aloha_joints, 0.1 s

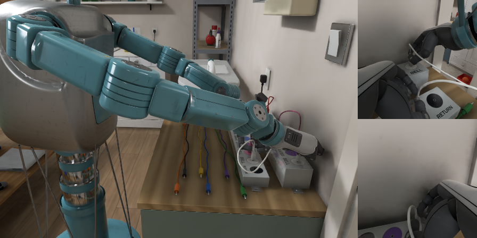R joints 83 34 -98 63 -137 20 -71, 727 -193 89, 34 62 -70, 88 -48 1, 5, tips 18 32 107, 18 62 108, 7 44 74. L joints 75 -5 -87 42 87 -23 38, 614 -157 61, -15 -66 -73, -97 23 -1, 5, tips 17 -32 106, 18 -62 108, 6 -43 74. Torso joints 301. Base. Camera 445 -842 436, -7 93 -37, 100 7 0
[1.307, -0.081, -1.517, 0.725, 1.510, -0.396, 0.660, 0.05, 0.017, -0.032, 0.106, 0.018, -0.062, 0.108, 0.006, -0.043, 0.074, 1.453, 0.588, -1.717, 1.105, -2.382, 0.352, -1.233, 0.05, 0.018, 0.032, 0.107, 0.018, 0.062, 0.108, 0.007, 0.044, 0.074, 0.301, 0.000, 0.000, 0.000]

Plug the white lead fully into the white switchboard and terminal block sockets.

[1.302, -0.088, -1.505, 0.706, 1.527, -0.400, 0.628, 0.00, 0.017, -0.035, 0.106, 0.018, -0.057, 0.108, 0.006, -0.043, 0.075, 1.454, 0.589, -1.718, 1.106, -2.381, 0.352, -1.234, 0.01, 0.018, 0.035, 0.106, 0.019, 0.057, 0.108, 0.007, 0.044, 0.074, 0.301, 0.000, 0.000, 0.000]
